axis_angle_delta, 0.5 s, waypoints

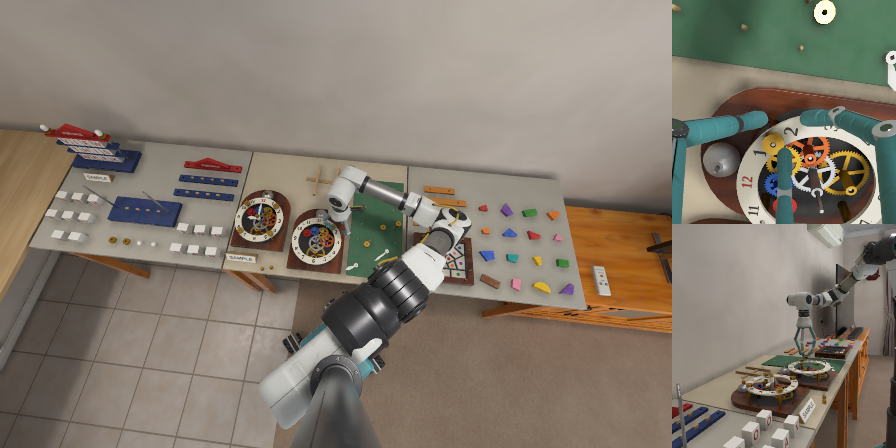R 368 -340 108, 0 0 -100, -39 92 0, 37, tips 0 -25 199, 21 12 199, -21 13 200. Base. Head -39 67. Camera 19 -47 1228, 30 -24 -92, -62 -78 0

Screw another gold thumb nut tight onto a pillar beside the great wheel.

position: -2.8 -1.7 -0.8; rotation: 0.00 0.00 1.00 54.6; gripper: 3.8; thumb: 0.0 0.0 0.0; index: 0.0 0.0 0.0; middle: 0.0 0.0 0.0
base: 0.0 0.0 0.0
